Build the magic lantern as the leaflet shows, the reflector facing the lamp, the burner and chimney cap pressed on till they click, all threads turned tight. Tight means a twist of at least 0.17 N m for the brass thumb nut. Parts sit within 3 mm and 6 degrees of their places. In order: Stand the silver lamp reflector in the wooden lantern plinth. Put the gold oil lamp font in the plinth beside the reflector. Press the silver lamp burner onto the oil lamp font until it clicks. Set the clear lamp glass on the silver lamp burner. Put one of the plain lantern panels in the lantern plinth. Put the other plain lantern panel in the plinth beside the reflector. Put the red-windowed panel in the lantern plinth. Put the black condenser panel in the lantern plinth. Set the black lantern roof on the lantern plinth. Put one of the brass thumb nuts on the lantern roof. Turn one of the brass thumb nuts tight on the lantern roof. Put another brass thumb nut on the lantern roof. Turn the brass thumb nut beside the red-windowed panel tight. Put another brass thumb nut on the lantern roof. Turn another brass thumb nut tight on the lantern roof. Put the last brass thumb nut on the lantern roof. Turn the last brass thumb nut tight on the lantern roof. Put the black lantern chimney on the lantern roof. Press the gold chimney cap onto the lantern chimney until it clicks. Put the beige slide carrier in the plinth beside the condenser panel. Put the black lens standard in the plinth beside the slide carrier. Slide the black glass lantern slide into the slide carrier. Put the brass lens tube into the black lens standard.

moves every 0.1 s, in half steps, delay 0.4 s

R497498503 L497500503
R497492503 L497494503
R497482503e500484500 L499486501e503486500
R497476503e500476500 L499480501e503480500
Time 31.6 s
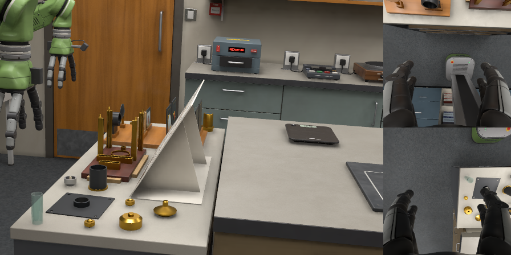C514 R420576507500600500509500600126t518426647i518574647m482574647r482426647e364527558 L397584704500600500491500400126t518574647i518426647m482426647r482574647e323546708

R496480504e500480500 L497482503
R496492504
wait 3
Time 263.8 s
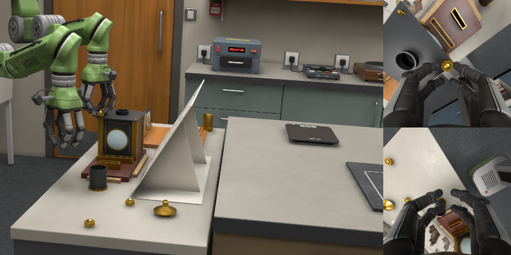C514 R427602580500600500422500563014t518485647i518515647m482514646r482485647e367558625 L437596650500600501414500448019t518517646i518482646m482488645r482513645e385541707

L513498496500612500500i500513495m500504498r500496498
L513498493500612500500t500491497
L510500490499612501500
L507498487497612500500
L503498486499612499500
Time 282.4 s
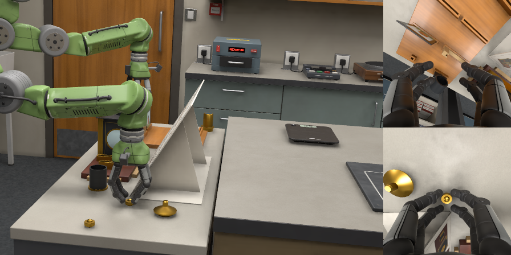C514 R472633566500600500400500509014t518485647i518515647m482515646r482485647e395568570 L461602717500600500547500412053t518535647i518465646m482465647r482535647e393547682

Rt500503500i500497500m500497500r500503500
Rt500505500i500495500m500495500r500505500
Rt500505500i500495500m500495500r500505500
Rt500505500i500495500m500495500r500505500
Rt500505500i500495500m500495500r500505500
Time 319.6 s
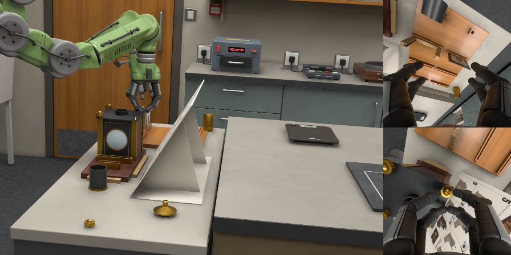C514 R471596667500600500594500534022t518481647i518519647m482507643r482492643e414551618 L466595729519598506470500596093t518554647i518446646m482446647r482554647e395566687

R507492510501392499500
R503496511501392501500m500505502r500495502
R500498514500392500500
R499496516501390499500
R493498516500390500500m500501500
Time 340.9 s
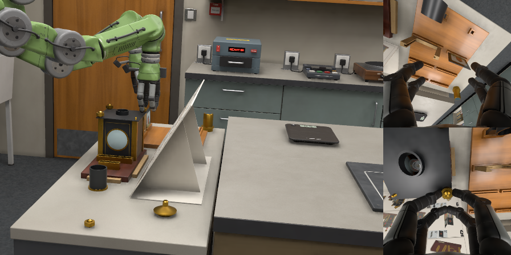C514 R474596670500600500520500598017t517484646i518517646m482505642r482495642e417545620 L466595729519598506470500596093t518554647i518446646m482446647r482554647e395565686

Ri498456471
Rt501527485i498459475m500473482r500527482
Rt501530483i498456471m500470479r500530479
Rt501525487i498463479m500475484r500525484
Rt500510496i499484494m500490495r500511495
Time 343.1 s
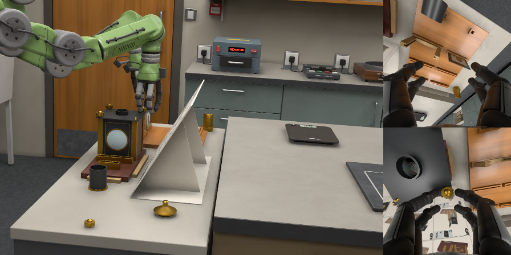C514 R475596670500600500527500596030t519477647i518523647m482522646r482478646e417545620 L466595729519598506470500596093t518554647i518446646m482446647r482554647e395565686

R490478456t500501500i500499500m500499500r500501500
R486484429t500506498i500490497m500491497r500510497
R485488408499496501500t500501500i500498500m500498500r500503500
R480496390499492501500t500504499i500493498m500494498r500507498
R478504381499490501500t500499501i500503501m500502501r500498501
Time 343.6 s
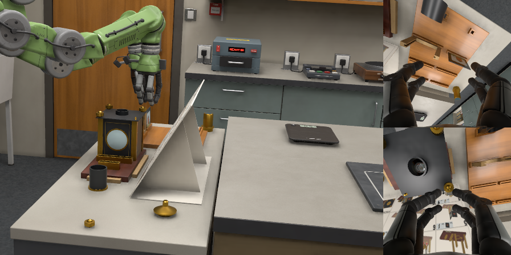C514 R474588667500600500527500596017t519484647i518517647m482517646r482482647e416546617 L466595729519598506470500596093t518554647i518446646m482446647r482554647e395565686

R476514377499486501500m500502501
R478520378497482503500t500498501
R478524378497478503500
R479528377496474501500
R479530380497470500500
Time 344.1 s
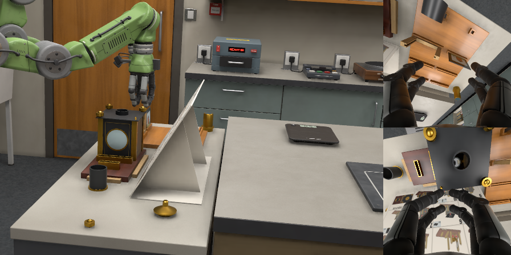C514 R470587640501600501521499598010t519486646i518512646m482513645r482487646e407554599 L466595729519598506471500596093t518554647i518446646m482446647r482554647e395565687

R479532380499466501500
R479532380499462501500
R478534378497460500500
R478534381497460500500
R478536381497462503500
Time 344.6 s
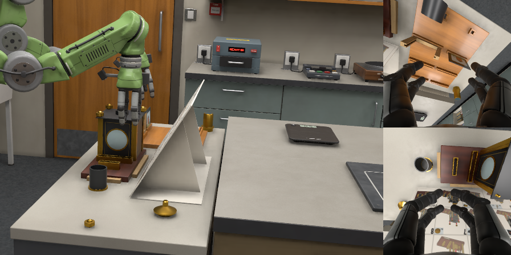C514 R464594607501600501497499600014t519485647i518515646m482515646r482485646e394560582 L466595729519598506470500596093t518554647i518446646m482446647r482554647e395565687

R478536381499464501500
R479536383497466500500
R478538384497472500500
R478542384497476500500
R479544388499480499500
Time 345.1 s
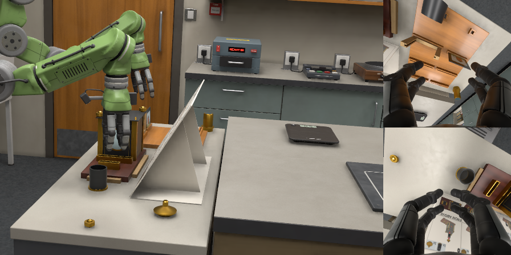C514 R459603575500600501461499592014t519485647i518515646m482515646r482485646e384563571 L465595729519598506470500596093t518554647i518446646m482446647r482554647e395565687

R480548395499484499500
R485550414497490500500
R487550436497492500500
R492540463
R496528484499498499500
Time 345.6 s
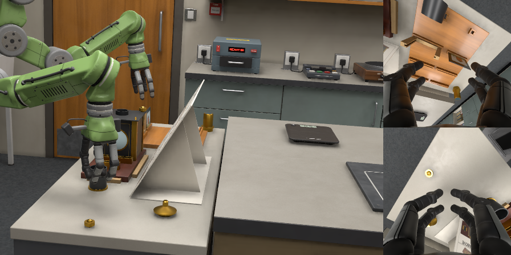C514 R454614544500600501440499580014t519485647i518515646m482515646r482485646e381567565 L465595729519598506470500596093t518554647i518446646m482446647r482554647e395565687

R497514497
hold
hold
hold
hold
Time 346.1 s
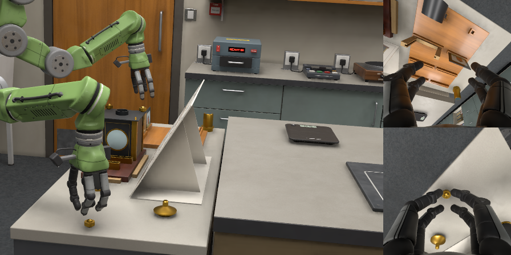C514 R452625532500600501436499577014t519485647i518515646m482515646r482485646e381570562 L466595729519598506470500596093t518554647i518446646m482446647r482554647e395565687

hold
R500500500
hold
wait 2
R500506500e500490500
R500516500e503496500 Le500494500
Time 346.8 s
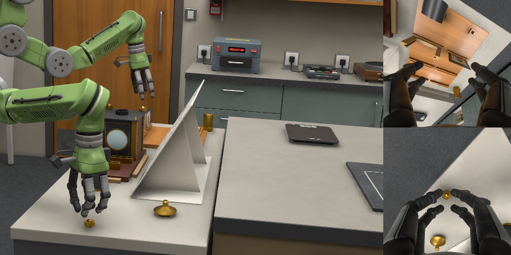C514 R452625532500600500436500577014t519485647i518515646m482515646r482485646e382570563 L466595729519598506470500596093t518554647i518446646m482446647r482554647e395565687

R500528500
R500534500
R500528500
R497520500
R499508499
hold
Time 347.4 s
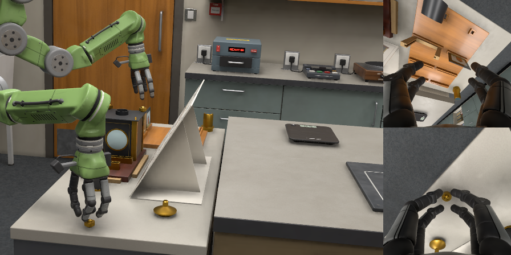C514 R452630532500600500436500577014t519485647i518515646m482515646r482485646e382571563 L465595729519598506470500596093t518554647i518446646m482446647r482554647e395565686

hold
R499500501t500503500i500498500m500498500r500502500
Rt500505500i500496500m500496500r500504500
Rt500505500i500496500m500496500r500504500
Rt500505500i500496500m500496500r500504500
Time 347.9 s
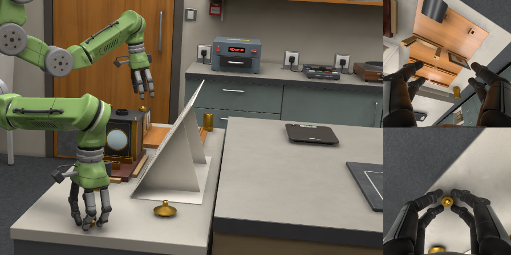C514 R452634532500600500436500577014t519485647i518515646m482515646r482485646e382572563 L465595729519598506470500596093t518554647i518446646m482446647r482554647e395565686

Rt500505500i500496500m500496500r500505500
Rt500505500i500496500m500496500
Ri500495500m500496500r500505500
Rt500501500i500497500m500498500r500502500
Rt500509496i500488495m500489495r500512495
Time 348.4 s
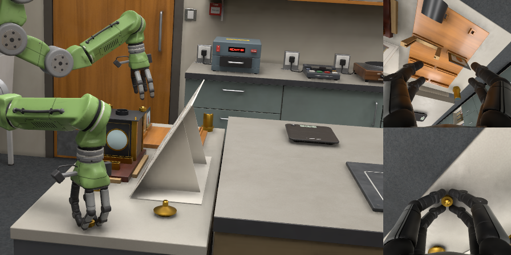C514 R453634532500600500436500577001t519492647i518510646m482509646r482491646e382572563 L466595729519598506470500596093t518554647i518446646m482446647r482554647e395565686

Rt500521488i500472483m500472483r500527483
Rt500530480i500460470m500461471r500539470
R499496499t500530479i500459468m500460469r500540468
R499486499r500539469
R499476501500498500500
R499468510500494500500
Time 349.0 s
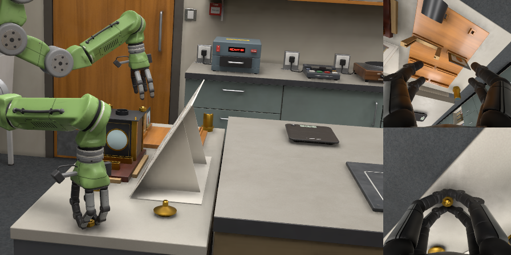C514 R452634532500600500436500577000t519497646i518506646m482505645r482496645e382572563 L466595729519598506470500596093t518554647i518446646m482446647r482554647e395565686

R499462521500488500500
R501452544500478500500
R505442565500468500500
R508438585501452501500
R512436595501436501500
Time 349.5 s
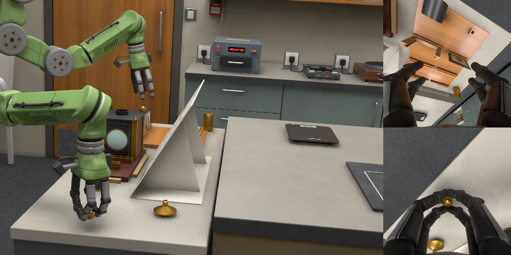C514 R453627534500600500432500574000t519497646i518506646m482505645r482496645e381570563 L466595729519598506470500596093t518554647i518446646m482446647r482554647e395565686

R515444592501426501500
R515454586501420501500
R517462579501418501500
R517468571501418501500
R515474567501420499500
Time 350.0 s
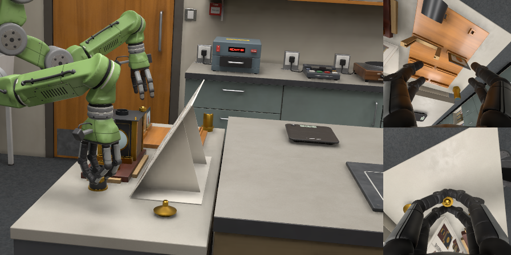C514 R456611557500600499405500532000t519497646i518506646m482505645r482496645e381563569 L465595729519598506470500596093t518554647i518446646m482446647r482554647e395565686

R515478564501420499500
R514480562503420500500
R513480561503418500500
R513482561500418500500
R511484559500420500500
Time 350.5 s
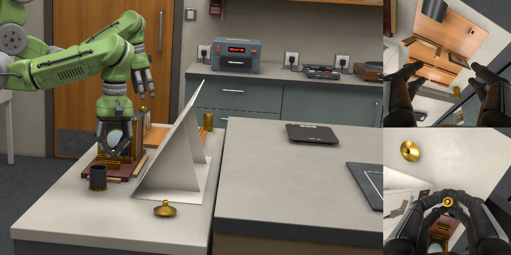C514 R461603577500600499410500456000t519497646i518506646m482505645r482496645e385556573 L466595729519598506470500596093t518554647i518446646m482446647r482554647e395565686

R511484562501420499500
R510486566501420499500
R508484571503420500500
R507482575503420500500
R505478588501418499500
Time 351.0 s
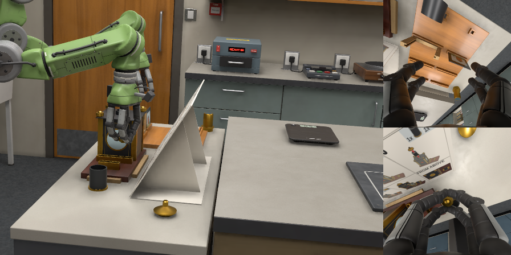C514 R465599594500600499467499406000t519497646i518506646m482505645r482496645e390549578 L466595729519598506470500596093t518554647i518446646m482446647r482554647e395565686

R504476598501422499500
R501474606501430499500
R500476610501438499500
R498480598501454499500
R496486578503470500500
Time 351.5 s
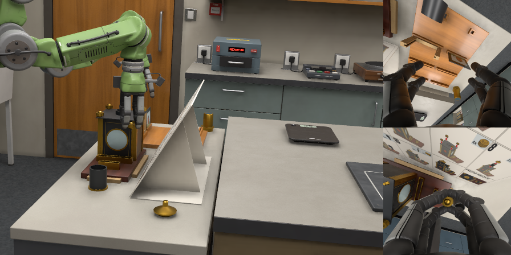C514 R467594618500600499542500409000t519497646i518506646m482505645r482496645e397542587 L466595729519598506470500596093t518554647i518446646m482446647r482554647e395565686

R496496549503482500500
R496504524501490499500
R496504507
hold
hold
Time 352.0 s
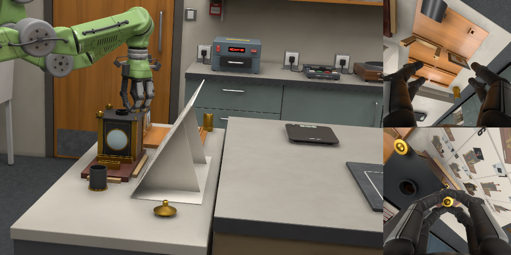C514 R467590642500600499574500433000t519497646i518506646m482505645r482496645e403537600 L466595729519598506470500596093t518554647i518446646m482446647r482554647e395565686

R499498499
R499498499500498500500
R497504500500490500500
R497510500501480501500
R497514500500482500500
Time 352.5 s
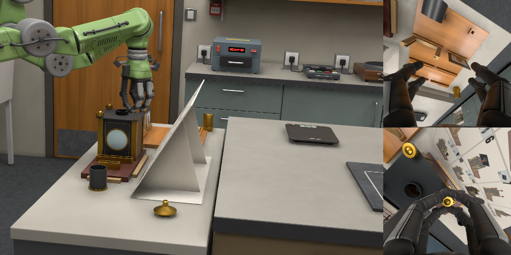C514 R467591643500600500575500434000t519497646i518506646m482505645r482496645e403537600 L466595729519598506470500596093t518554647i518446646m482446647r482554647e395565686

R497512500500488500500
R496506499
R497500497
hold
hold
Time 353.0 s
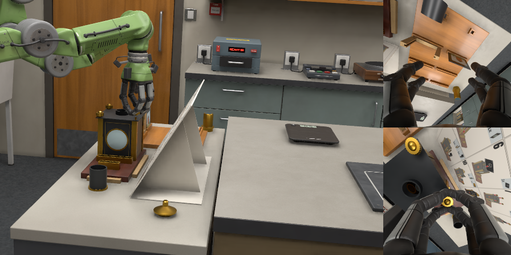C514 R467593644499600500583500444000t519497646i518506646m482505645r482496645e403538600 L466595729519598506470500596093t518554647i518446646m482446647r482554647e395565686

R499498499500498500500
hold
R497500497
R497502497
R497504497
R497506497
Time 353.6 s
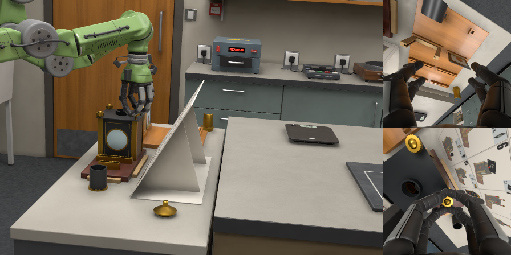C514 R467594644499600500584500446000t519497646i518506646m482505645r482496645e403538600 L466595729519598506470500596093t518554647i518446646m482446647r482554647e395565686

R496506499
R496504499t499524485i500465476m500467477r500533477
R497504497t499518489i500472482m500472482r500528482
Rt499519488i500470481m500471481r500529481
Rt499521486i500467477m500467477r500533477
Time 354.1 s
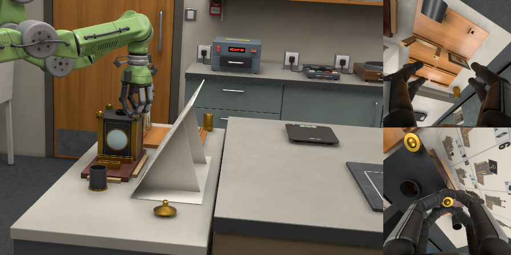C514 R467595644499600500584500446000t519499645i518505645m482505645r482496645e403539600 L466595729519598506470500596093t518554647i518446646m482446647r482554647e395565686

Rt499524483i500463473m500464473r500536473
Rt499527481i500460469m500461470r500539469
Rt500523484i500464473m500465474r500535474
Rt500506494i500482488m500484489r500516489
Rt499486500i500507498m500508499r500491499
Rt499478502i500517501m500518501r500482501
Ri500519503
Rt500490502
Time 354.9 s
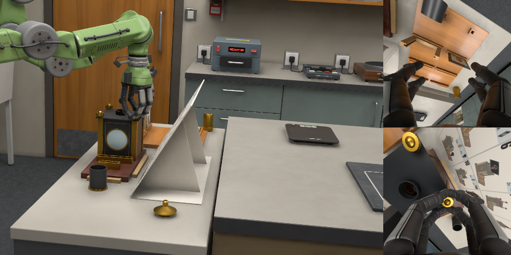C514 R467596644499600500584500446000t519499645i518506646m482505645r482495645e403539600 L466595729519598506470500596093t518554647i518446646m482446647r482554647e395565686

Ri500505501
hold
hold
hold
hold
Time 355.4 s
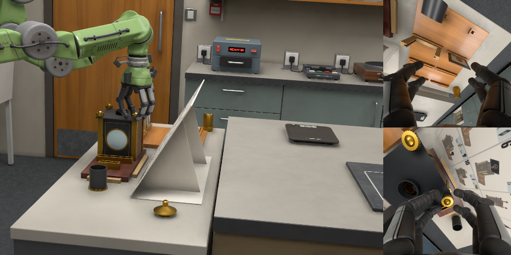C514 R467596643499600500584500446030t518477647i518523647m482522646r482478646e403539600 L465595729519598506470500596093t518554647i518446646m482446647r482554647e395565686

R497496497
R497496497501502499500
R497494497
R496494496500502500500
R493496493500504500500
R490498487
R489498483500502500500
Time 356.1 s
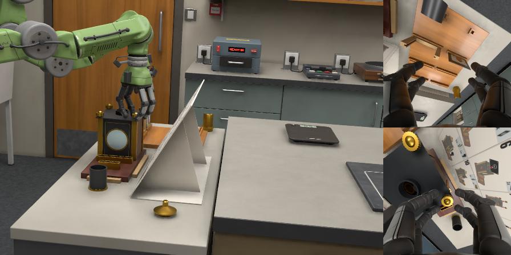C514 R467595643500600500583500445031t518476647i518523647m482523646r482478646e403539600 L466595729519598506470500596093t518554647i518446646m482446647r482554647e395565686

R489498483500502500500
R490498487
R493500490
hold
hold
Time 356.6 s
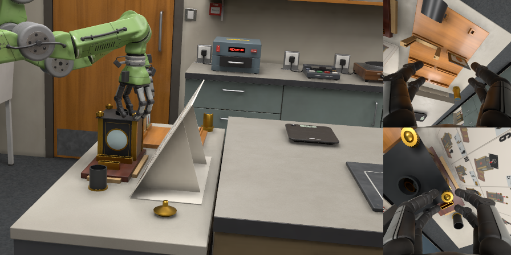C514 R465595641500600500582500443031t518476647i518523647m482523646r482478646e400540598 L466595729519598506470500596093t518554647i518446646m482446647r482554647e395565686

Rt500504500i500497500m500498501r500502501
Rt500509500i500491500m500493501r500508501
Rt500504500i500497500m500498500r500502500
Rt500505498i500492497m500493497r500507497
Rt500508496i500488495m500489495r500510495
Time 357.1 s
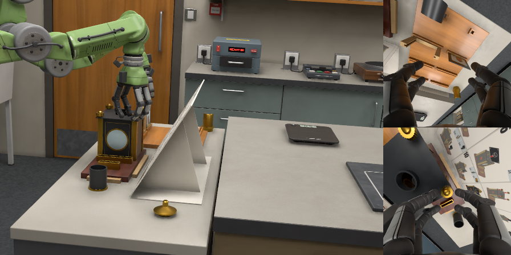C514 R464595640500600500582500443029t518478647i518523647m482523646r482478647e400540597 L466595729519598506470500596093t518554647i518446646m482446647r482554647e395565686

Rt500509496i500486495m500488496r500512496
hold
Rt500509497
hold
hold
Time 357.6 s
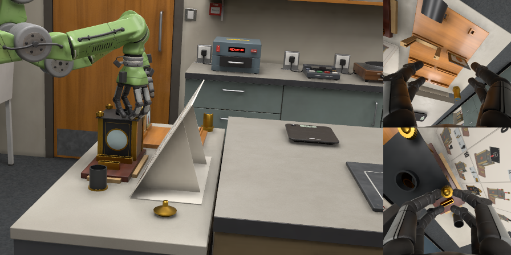C514 R464595639500600500582500443019t518483646i518517646m482510643r482490643e400540597 L466595729519598506470500596093t518554647i518446646m482446647r482554647e395565686

hold
hold
R496496499
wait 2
R496496501500522500500t500510496i500484494m500496498r500504498
R493496504500548500500t500514494i500479491m500492496r500508496
R490496507500576500500m500491496r500509496
R491496511500600497500t500516494i500478491m500491496r500509496
R494498514500610497500r500509496
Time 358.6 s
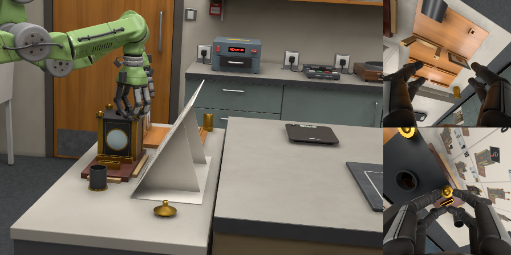C514 R464595640499600500578500437018t518483646i518517646m482507642r482493642e400540597 L466595729519598506470500596093t518554647i518446646m482446647r482554647e395565686

R497498514500612500500
R503498514500612500500
R506498514500612500500
R508496511500612497500
R511498509500612497500
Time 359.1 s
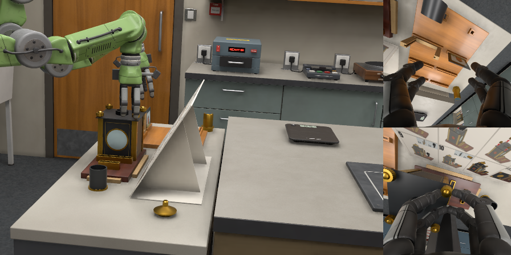C514 R462595644500600500498500400017t518483647i518516646m482506642r482495642e400545599 L465595729519598506470500596093t518554647i518446646m482446647r482554647e395565686

R513498504500612500500
R517498500500614500500
R517498497499614499500
R516498493499612499500
R514498489500612500500
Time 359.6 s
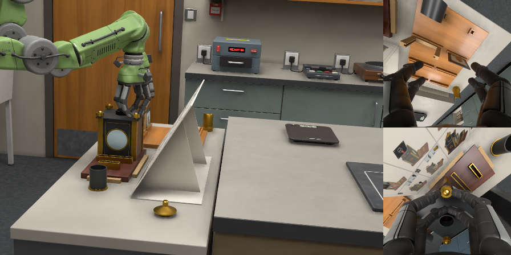C514 R464595648500600500412500453017t517482647i518516646m482506642r482495642e404550603 L466595729519598506470500596093t518554647i518446646m482446647r482554647e395565686

R513498484500614500500
R510498482500612500500
R507498479500612500500i499479491
R503498477500612500500t502516493i499479491
R499498479499612501500i499478490
